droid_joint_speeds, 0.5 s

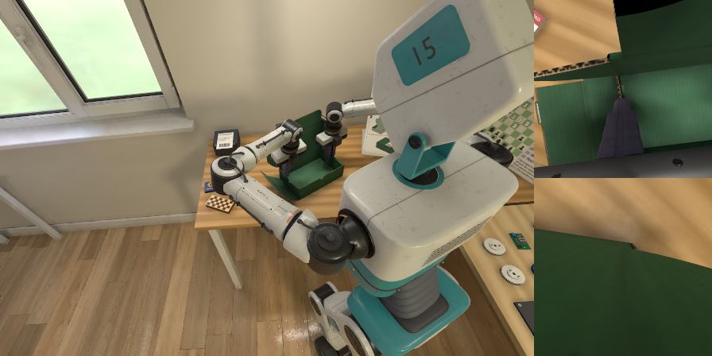R joints 87 26 -98 81 88 -80 50, 524 -133 786, 1 0 -100, 8 -100 0, 9. L joints 96 25 -102 94 84 -77 75, 517 90 835, 19 1 -98, 8 -100 0, 0. Torso joints 290. Base. Camera -160 433 1648, 63 -24 -74, -45 -89 -9

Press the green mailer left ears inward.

[-0.01, 0.00, 0.00, 0.00, -0.01, 0.01, 0.00, 1.00, 0.12, 0.02, 0.17, -0.13, 0.31, -0.27, -0.20, 1.00, 0.005, 0.000, 0.000, 0.000]
